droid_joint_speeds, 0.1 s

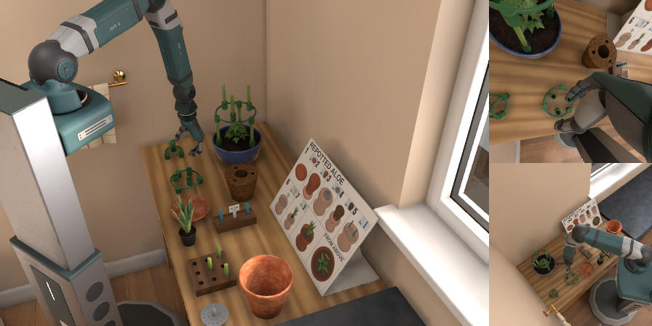R joints 4 70 101 9 74, 491 10 172, -12 59 -80, 17 -78 -60, 56, tips 15 11 124, 21 82 127, 4 82 125. Torso joints 926. Base. Camera -568 -1023 1164, 65 47 -60, 57 -82 -3

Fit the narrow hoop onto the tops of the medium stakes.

[-0.01, 0.15, -0.23, 0.09, -0.71, 0.40, 0.000, 0.000, 0.000, 0.000, 0.000, 0.000, 0.000, 0.000, 0.000, 0.000, 0.000, 0.000, 0.00]
